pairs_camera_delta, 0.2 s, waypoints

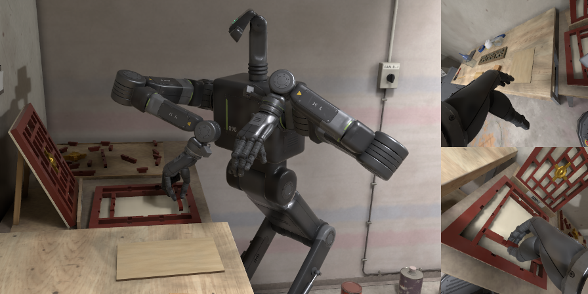R -133 149 1501, 3 94 35, -99 8 -13, 7, tips 15 35 125, 25 57 126, 6 58 125, -10 43 56, -22 42 51. L 74 46 1251, -2 95 30, 70 -20 69, 96, tips 15 12 123, 21 -106 124, 4 -106 125, -13 -107 122, -28 -104 102. Base. Camera 1497, 2 -95 -30

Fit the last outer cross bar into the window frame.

R: position x=-1 y=+2 z=+0 rotation rx=+1.4 ry=+3.4 rz=-0.6 grip=-7 thumb thumb_x=+2 thumb_y=+14 thumb_z=-4 index index_x=-2 index_y=-8 index_z=-3 middle middle_x=-1 middle_y=-7 middle_z=-3 ring ring_x=+0 ring_y=+0 ring_z=+0 little little_x=+0 little_y=+0 little_z=+0 | L: position x=+0 y=+0 z=+0 rotation rx=-0.1 ry=+0.0 rz=+0.0 | base forward=+0 left=+0 turn_left=+0.0
